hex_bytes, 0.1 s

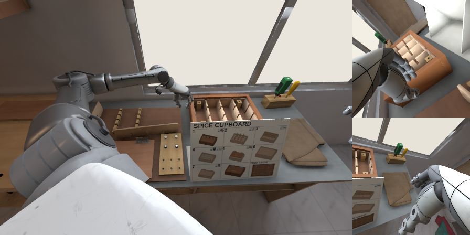R 476 293 235, 0 100 0, 65 0 76, 104, tips 9 -10 133, 25 112 135, 7 113 135, -11 113 131. L 42 550 585, 12 99 0, -99 12 4, 24, tips 15 -30 134, 25 -70 136, 7 -71 135, -11 -44 71. Base. Head 41 48. Camera 701, 0 75 67, 100 0 0

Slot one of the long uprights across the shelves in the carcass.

80080080080080080000080080080080080080080080080080080080082C92D7C67F17EB7E2C3A800800800800800800800800800800800800800800800800800
